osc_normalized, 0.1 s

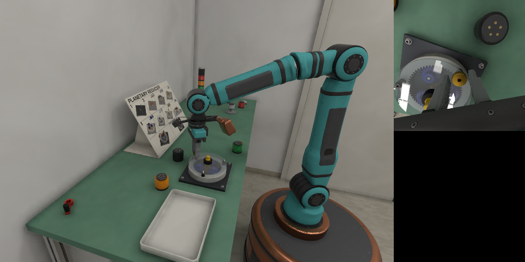R 563 238 72, 0 0 -100, 61 -79 0, 33. Camera 281 969 537, 32 -85 -42, -93 -37 4

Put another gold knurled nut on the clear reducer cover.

[-0.030, -0.052, 0.062, 0.005, -0.002, 0.042, 0.40]
